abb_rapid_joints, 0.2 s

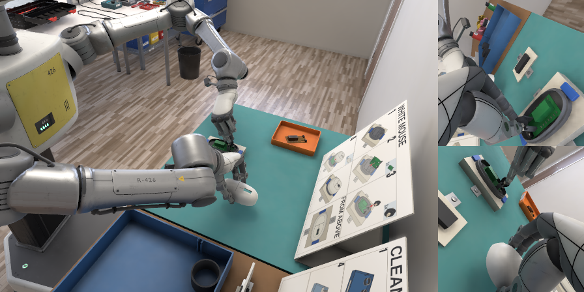R joints 96 56 -104 84 -48 26 118, 725 -98 58, 39 -2 -92, 20 98 7, 52, tips 13 16 134, 26 83 136, 7 84 136, -11 46 60. L joints 93 62 -99 90 -39 35 92, 669 100 72, 41 -10 -91, 16 99 -4, 0, tips 17 -42 135, 17 -60 136, 7 -49 67, -11 -47 60. Torso joints 530. Base. Camera 782 -653 661, -15 76 -64, 97 23 5
T_ROB_R: MoveAbsJ [96.4,56.4,-103.9,83.5,-48.1,25.8,117.9], vmax, fine, tool0;
T_ROB_R: g_MoveTo 51.6;
T_ROB_R: Set_thumb [12.8,15.7,134.2];
T_ROB_R: Set_index [25.7,83.0,135.5];
T_ROB_R: Set_middle [6.8,84.1,135.6];
T_ROB_R: Set_ring [-11.1,46.5,59.6];
T_ROB_L: MoveAbsJ [93.1,61.6,-98.7,90.3,-39.1,35.0,92.0], vmax, fine, tool0;
T_ROB_L: g_MoveTo 0.0;
T_ROB_L: Set_thumb [17.1,-41.9,134.8];
T_ROB_L: Set_index [17.3,-60.2,135.5];
T_ROB_L: Set_middle [7.1,-48.7,67.4];
T_ROB_L: Set_ring [-10.8,-46.7,60.1];
Set_torso [530.3];
Set_base [0.0,0.0,0.0];

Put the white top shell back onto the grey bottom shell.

T_ROB_R: g_MoveTo 36.5;
T_ROB_R: Set_thumb [15.8,38.7,130.2];
T_ROB_R: Set_index [24.5,72.0,133.7];
T_ROB_R: Set_middle [6.1,73.8,133.3];
T_ROB_R: Set_ring [-11.1,46.4,59.5];
T_ROB_L: MoveAbsJ [92.4,61.4,-98.7,90.4,-39.4,34.3,91.7], vmax, fine, tool0;
T_ROB_L: g_MoveTo 0.1;
T_ROB_L: Set_thumb [18.0,-52.7,130.6];
T_ROB_L: Set_index [18.7,-49.6,131.6];
T_ROB_L: Set_middle [7.1,-48.6,67.2];
T_ROB_L: Set_ring [-10.8,-46.7,60.0];
